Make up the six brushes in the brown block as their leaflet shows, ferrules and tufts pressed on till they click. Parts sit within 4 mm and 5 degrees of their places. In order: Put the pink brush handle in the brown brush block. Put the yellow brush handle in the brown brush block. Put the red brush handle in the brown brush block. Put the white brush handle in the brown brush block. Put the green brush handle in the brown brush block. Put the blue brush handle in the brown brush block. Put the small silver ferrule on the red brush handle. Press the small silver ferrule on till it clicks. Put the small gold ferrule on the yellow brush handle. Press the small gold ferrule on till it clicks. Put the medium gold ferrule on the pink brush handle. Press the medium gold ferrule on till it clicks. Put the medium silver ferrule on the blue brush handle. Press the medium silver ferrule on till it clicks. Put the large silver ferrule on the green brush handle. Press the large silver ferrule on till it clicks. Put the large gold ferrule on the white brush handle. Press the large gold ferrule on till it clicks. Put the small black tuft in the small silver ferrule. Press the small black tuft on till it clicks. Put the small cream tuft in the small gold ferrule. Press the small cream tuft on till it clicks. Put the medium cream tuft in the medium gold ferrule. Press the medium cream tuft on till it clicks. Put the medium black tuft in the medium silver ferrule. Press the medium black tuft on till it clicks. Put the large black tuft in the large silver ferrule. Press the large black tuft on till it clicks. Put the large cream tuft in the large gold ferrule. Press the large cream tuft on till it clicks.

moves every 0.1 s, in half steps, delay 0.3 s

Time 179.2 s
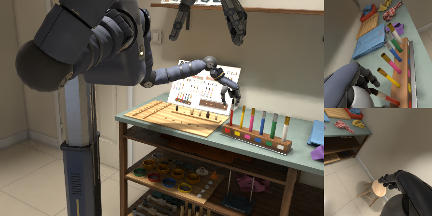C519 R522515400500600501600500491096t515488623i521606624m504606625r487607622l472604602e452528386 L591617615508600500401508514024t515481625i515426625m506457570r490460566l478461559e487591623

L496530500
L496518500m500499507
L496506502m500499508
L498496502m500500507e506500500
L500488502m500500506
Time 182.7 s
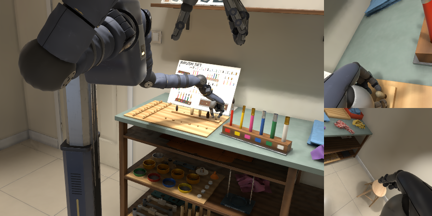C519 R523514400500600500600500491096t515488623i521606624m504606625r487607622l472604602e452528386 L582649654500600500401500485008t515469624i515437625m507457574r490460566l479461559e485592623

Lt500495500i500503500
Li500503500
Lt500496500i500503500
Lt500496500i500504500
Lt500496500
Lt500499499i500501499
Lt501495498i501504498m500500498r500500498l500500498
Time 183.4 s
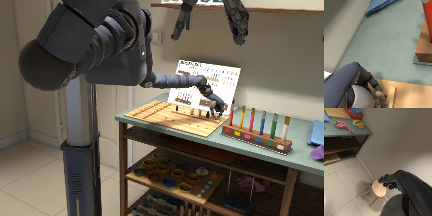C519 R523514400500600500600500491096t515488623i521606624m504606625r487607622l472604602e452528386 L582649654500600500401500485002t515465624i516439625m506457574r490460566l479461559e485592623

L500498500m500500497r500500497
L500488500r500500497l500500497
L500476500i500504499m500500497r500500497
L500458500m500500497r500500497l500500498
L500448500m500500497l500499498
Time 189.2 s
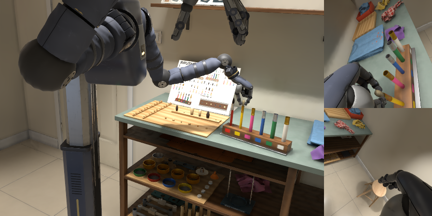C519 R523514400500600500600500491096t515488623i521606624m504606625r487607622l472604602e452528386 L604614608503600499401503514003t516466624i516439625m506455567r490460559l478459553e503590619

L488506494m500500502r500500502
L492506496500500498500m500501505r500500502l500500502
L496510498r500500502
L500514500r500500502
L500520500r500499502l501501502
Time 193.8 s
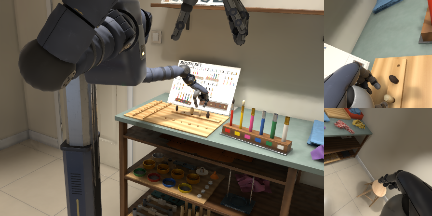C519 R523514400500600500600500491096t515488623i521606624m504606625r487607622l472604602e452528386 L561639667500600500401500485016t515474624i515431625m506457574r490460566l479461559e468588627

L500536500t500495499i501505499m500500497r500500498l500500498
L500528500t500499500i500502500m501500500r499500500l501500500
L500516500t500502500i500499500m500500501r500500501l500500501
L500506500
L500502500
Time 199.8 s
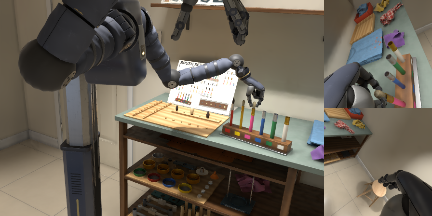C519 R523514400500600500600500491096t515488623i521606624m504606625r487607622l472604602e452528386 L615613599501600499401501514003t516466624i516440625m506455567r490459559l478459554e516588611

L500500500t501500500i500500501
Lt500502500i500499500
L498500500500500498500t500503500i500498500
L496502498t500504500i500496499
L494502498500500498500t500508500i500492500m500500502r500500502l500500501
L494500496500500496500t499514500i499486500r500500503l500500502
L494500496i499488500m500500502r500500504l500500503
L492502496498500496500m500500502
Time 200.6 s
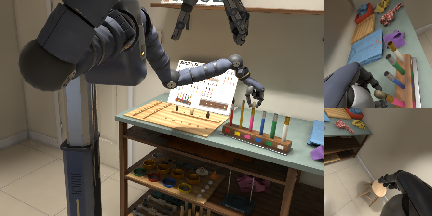C519 R523514400500600500600500491096t515488623i521606624m504606625r487607622l472604602e452528386 L615613599502600499401502514008t516469624i516438625m506455567r490459559l478459554e515589611

L490502494498500496500m500501505r500500502l500500502
L490502494500500494500r500500502
L490502494500500494500r500500502l500500501
L494506496m500500501
L498510498m500500501r500501501
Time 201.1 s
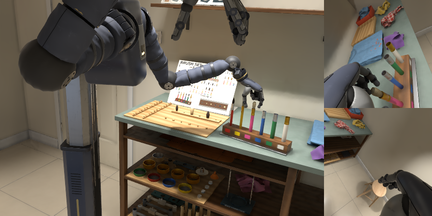C519 R523514400500600500600500491096t515488623i521606624m504606625r487607622l472604602e452528386 L613614598505600499401505514028t515483624i515423625m506456571r490459563l478460557e511590611

L498516500r500501501l501501501
L498520500
L498530500
L496538502l500501501
L496538502
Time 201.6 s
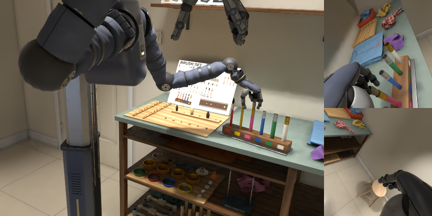C519 R523514400500600500600500491096t515488623i521606624m504606625r487607622l472604602e452528386 L612615597508600499401509514029t515483624i515423625m506457573r490460565l478460558e508592611

hold
Lm500499504
Lm500499505
L496534502
L496522502
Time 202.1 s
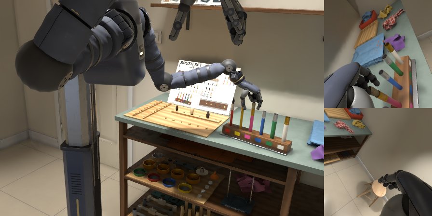C519 R522514400500600500600500491096t515488623i521606624m504606625r487607622l472604602e452528386 L612616597511599499402511514029t515483624i515423625m506456571r490460566l478461560e508592611

L496508502m500500506
L498498502
L500488502500500506500m500501505
L502476502500500510500
L504464502503500516500m500501500
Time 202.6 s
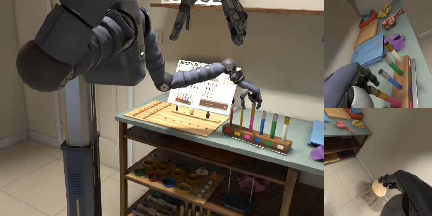C519 R522515400500600500600500491096t515488623i521606624m504606625r487607622l472604602e452528386 L611615597510600499401510514029t515483624i515423625m506456573r490460566l478461560e508592611

L506450504m500500497
L504440508500500504500t500496500i500504500
L483442527t500495500m500500498
L458456547500498502500t500495500i500505500
L438480566500496502500t500496500i500504500
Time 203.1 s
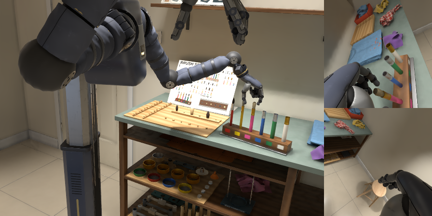C519 R523514400500600500600500491096t515488623i521606624m504606625r487607622l472604602e452528386 L612608598501600500401501514028t515483624i515423625m506457577r490460566l478461560e514588612

L429500576498494500500t500496500i500504500
L425514579500494500500t500499500i500501500e421512535
L427522579500494500500t500496499i500504499m500500498r500500499l501499499e421510527
L429526576500494502500t500498500i500502500m500499500r500500501l501500500e421506523
L429526576500492502500t500498500i500503500m500500499r501500500
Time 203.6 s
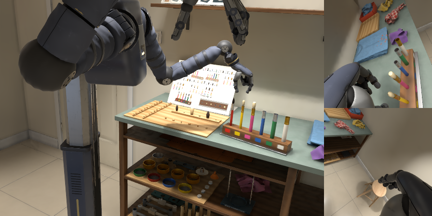C519 R523514400500600500600500491096t515488623i521606624m504606625r487607622l472604602e452528386 L600599611500600500401500511019t515477624i515430625m506457575r490460566l478461560e506587622

L429528576500492500500t500496500i500504500m500500497r500500497l500500498
L429530576500492500500t500499500i500501500m499500500r499500500l500499500
L429532576500492502500t500501500i500498500m500500502r500500501l500500501
L429532576500492502500r500500502
L429534574500490500500
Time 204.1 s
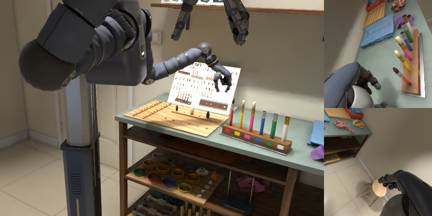C519 R523514400500600500600500491096t515488623i521606624m504606625r487607622l472604602e452528386 L580605632501600500400501505013t515473624i515434625m507457573r490460565l479461559e484589627

L431534574502490500500
L431534576502492500500
L431536574500492502500
L431540574500492502500e464498491
L431540574500492500500
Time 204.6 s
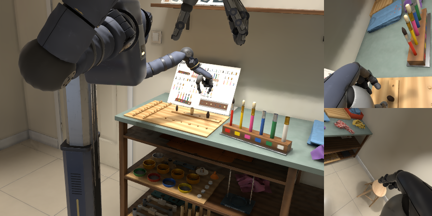C519 R523514400500600500600500491096t515488623i521606624m504606625r487607622l472604602e452528386 L560614653501600500400501496015t515474624i516432625m507457575r490460566l479461560e465588627

L430542572500492500500
L434544570502494500500
L440548564502494500500
L448550554500494502500
L465548537
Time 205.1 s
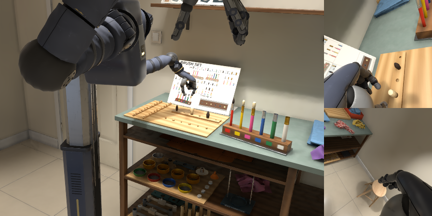C519 R523514400500600500600500491096t515488623i521606624m504606625r487607622l472604602e452528386 L541625673500600499401500489015t515474624i516432625m507457575r490460566l479461560e455587625

L481542523
L492524510502498500500
L498508502
hold
hold
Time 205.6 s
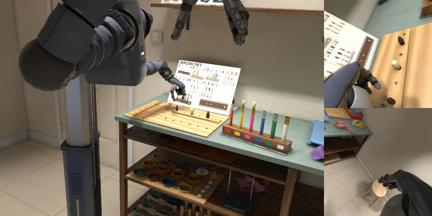C519 R523514400500600500600500491096t515488623i521606624m504606625r487607622l472604602e452528386 L529638686500600499401500485015t515474624i516432625m507457575r490460566l479461560e454586626

L500518498t500498500i500503500
L500538498t500497500i500502500m500500499r500500499l500500499
L500544500t500494499i500504499m500500497r500500497l501500498
L500536500t500499500i499500500m499500500r500499500l501500500
L500526500t500496499i500504499m500500499r500500499l500500499
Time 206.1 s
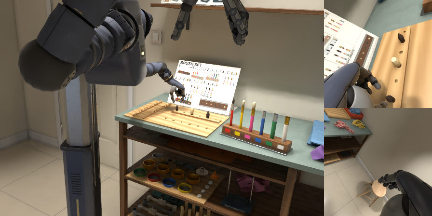C519 R523514400500600500600500491096t515488623i521606624m504606625r487607622l472604602e452528386 L529640686500600500401500485015t515474624i516432625m507457575r490460566l479461560e454587625

L498516500t500501500i500499500m500500501r500500502l500500501
L498508500t500497499i500503499m500500499r500500499l500500499
Li500502500m500500497r500500497l500499498
Lr500500497l501500497
Lt500501501i500498501m500500502r500500502l500500502
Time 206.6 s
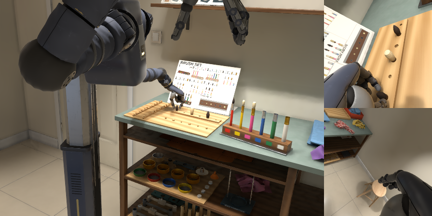C519 R523514400500600500600500491096t515488623i521606624m504606625r487607622l472604602e452528386 L529649686500600500401500485008t515469623i516436624m506457573r490460565l479461559e457588624

Lt500500502i500501501m500500504
hold
Lt500497500i500504500
Lt500495500i500505500
Lt499495500
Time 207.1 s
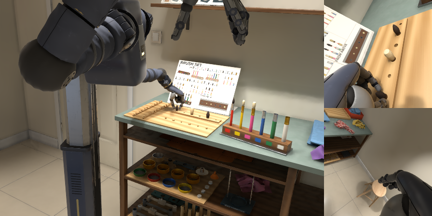C519 R523514400500600500600500491096t515488623i521606624m504606625r487607622l472604602e452528386 L529649686500600500401500485007t515468624i516437625m506457574r490460565l478461559e457588624

Lt500498499i500502499
L500500500t501495498i501505498m500500497r500500498l501500498
L500498500r500500497
L500488500t500493498i501506498m500500497r500500497l501500497
L500476500m500500497r500500497
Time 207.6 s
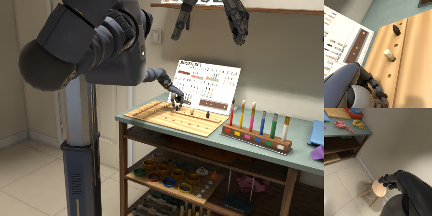C519 R523514400500600500600500491096t515488623i521606624m504606625r487607622l472604602e452528386 L529649686500600500401500485003t515466625i515439626m506457574r490460566l478461560e457588624

L500458500m500500497r500500497l500500498
L500446500i501506499m500500497l500500498
L500462500
Lm500499498r500499498l500499498
hold
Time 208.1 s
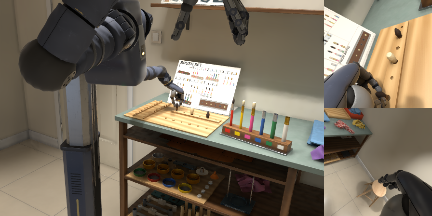C519 R523514400500600500600500491096t515488623i521606624m504606625r487607622l472604602e452528386 L529644686500600500401500485003t515466624i516440625m507456570r490460562l479461556e455587625

hold
hold
L519480483
L541462467500502500500
L558456452500504500500
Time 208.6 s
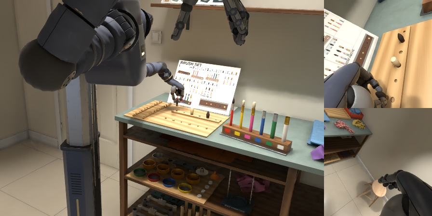C519 R523514400500600500600500491096t515488623i521606624m504606625r487607622l472604602e452528386 L529639686500600500401500484003t515466624i516440626m507455567r490459559l479460554e454586625

L570456444e526510497
L576458441500504500500
L578462441500506498500
L580462441498506498500
L578462441498506500500
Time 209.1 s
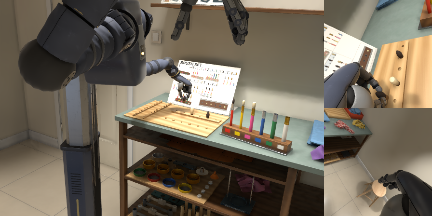C519 R523514400500600500600500491096t515488623i521606624m504606625r487607622l472604602e452528386 L541630677500600500401500486003t515466624i516440626m507455567r490459559l479460554e457587625

L578464441500506500500
L580464439500508498500
L580464439500508498500
L578464439500508498500
L576466437500508500500e568500498
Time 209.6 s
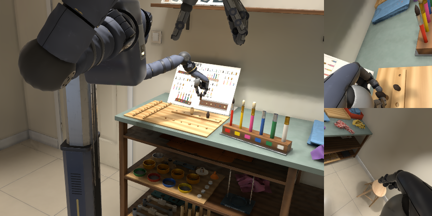C519 R523514400500600500600500491096t515488623i521606624m504606625r487607622l472604602e452528386 L562620661500600500400500492003t515466624i516440626m507455567r490459559l479460554e468589627

L576466435498508500500t501494499
L576468435498506498500
L576468433500506498500
L574468429500508498500
L572470430500508498500
